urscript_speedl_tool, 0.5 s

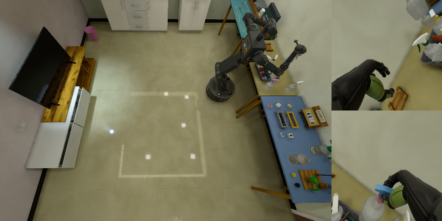R 1655 1267 1306, 25 93 25, 93 -31 20, 16, tips 14 30 124, 24 61 126, 6 61 125, -10 43 56, -22 42 51. L 1568 1420 1729, 40 92 3, -81 34 49, 41, tips 15 -18 124, 24 -75 125, 6 -75 125, -10 -40 66, -21 -39 60. Base. Camera 2482, 2 93 38, 100 -2 0

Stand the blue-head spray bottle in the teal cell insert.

speedl(in_tool([0.108, -0.188, 0.016, 0.15, 0.16, -0.52]), a=5) # right
rq_move(252) # right
set_thumb([0.000, 0.000, 0.000]) # right
set_index([0.000, 0.000, 0.000]) # right
set_middle([0.000, 0.000, 0.000]) # right
set_ring([0.000, 0.000, 0.000]) # right
set_little([0.000, 0.000, 0.000]) # right
speedl(in_tool([0.000, 0.000, 0.000, 0.00, 0.00, 0.00]), a=5) # left
rq_move(144) # left
set_thumb([0.000, 0.000, 0.000]) # left
set_index([0.000, 0.000, 0.000]) # left
set_middle([0.000, 0.000, 0.000]) # left
set_ring([0.000, 0.000, 0.000]) # left
set_little([0.000, 0.000, 0.000]) # left
set_base([0.000, 0.000, 0.000])
